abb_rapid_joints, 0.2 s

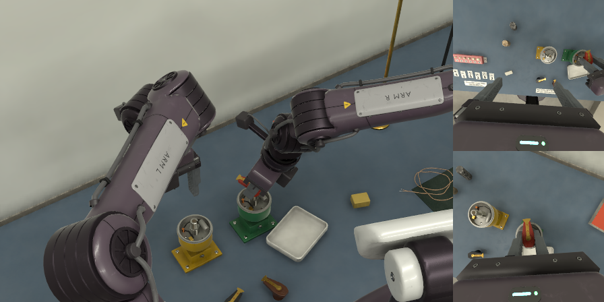R joints -53 147 53 106 -51 10 134, 555 -114 124, 33 17 -93, 47 -88 0, 23. L joints 143 13 -128 86 -74 52 152, 510 98 267, 0 0 -100, 0 -100 0, 110. Torso joints 627. Camera -183 372 1208, 58 -33 -74, -52 -86 -2
T_ROB_R: MoveAbsJ [-53.1,146.5,53.0,105.7,-50.5,10.0,134.3], vmax, fine, tool0;
T_ROB_R: g_MoveTo 22.6;
T_ROB_L: MoveAbsJ [143.0,13.0,-128.3,85.6,-73.6,52.4,152.3], vmax, fine, tool0;
T_ROB_L: g_MoveTo 110.0;
Set_torso [627.1];

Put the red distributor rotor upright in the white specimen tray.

T_ROB_R: MoveAbsJ [-52.6,146.5,53.2,105.7,-50.9,10.5,134.3], vmax, fine, tool0;
T_ROB_R: g_MoveTo 13.2;
